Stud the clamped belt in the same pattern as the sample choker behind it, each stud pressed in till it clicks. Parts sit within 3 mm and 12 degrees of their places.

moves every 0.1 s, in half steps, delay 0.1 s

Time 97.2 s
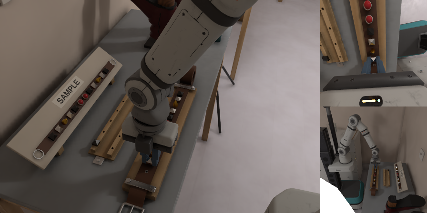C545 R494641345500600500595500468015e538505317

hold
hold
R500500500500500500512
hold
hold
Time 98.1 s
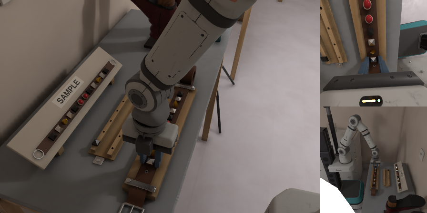C545 R494641345500600500595500468027e538505317

R491470504
R479466508
R461476516
R445490524
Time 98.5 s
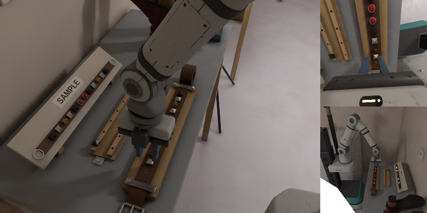C545 R491635346500600500595500468027e540504315

R429500532
R417500535
R413500537
R413504537
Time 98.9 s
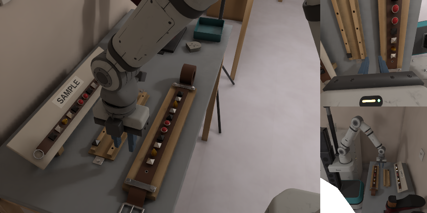C545 R474635354500600500595500468027e530510320

R423514534
R432526530
R452530520
R468528513
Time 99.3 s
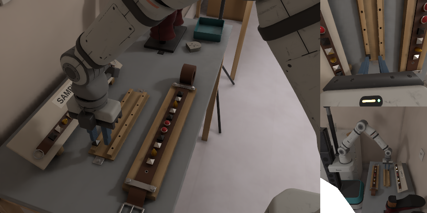C545 R462639360500600500595500468027e523516324

R487522506
R496516502
hold
hold
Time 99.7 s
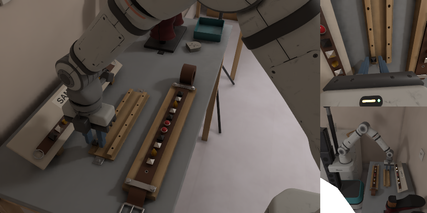C545 R459643361500600500595500468027e518521326

hold
R500500500500500500473
hold
hold
hold
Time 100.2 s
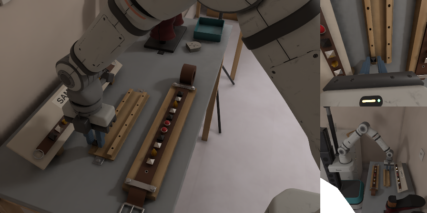C545 R459643361500600500595500468015e518521326

hold
hold
R500490500
R502480499
R508468494
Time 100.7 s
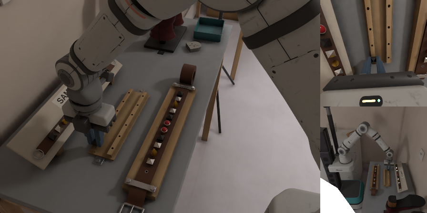C545 R459641361500600500595500468015e519520326

R519464489
R535462477
R554466465
R570478456
